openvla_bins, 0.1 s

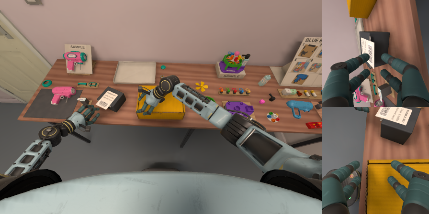R -98 -5 684, -62 41 67, 2 -85 53, 59, tips 18 -38 131, 19 38 131, -19 34 130, -19 -38 131. L -361 22 700, 40 -45 80, -21 81 56, 22, tips 19 19 131, 19 -19 131, -19 -19 131, -19 19 131. Base. Head 0 60. Camera 710, 0 -50 -87

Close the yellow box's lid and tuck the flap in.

128 128 129 128 128 128 136 128 128 128 128 128 128 128 129 129 128 128 128 128 128 128 128 128 128 49 128 128 128 128 128 128 128 128 128 128 128 128 128 128 128 128 128
